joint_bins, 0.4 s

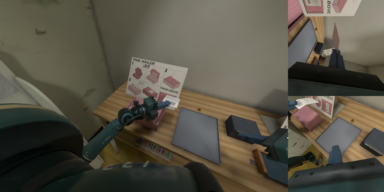R joints 46 78 -52 127 -95 48 -8, 426 -220 201, 42 52 -74, 79 -62 1, 0. L joints -5 20 -14 126 -131 31 66, 461 83 204, 76 -64 -6, 7 0 100, 0. Torso joints 429. Base. Head 26 42. Camera 104 36 563, 67 33 -67, 44 -90 0

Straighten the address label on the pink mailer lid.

145 55 116 113 82 164 160 0 116 160 131 122 170 100 106 0 128 128 128 128 128 128
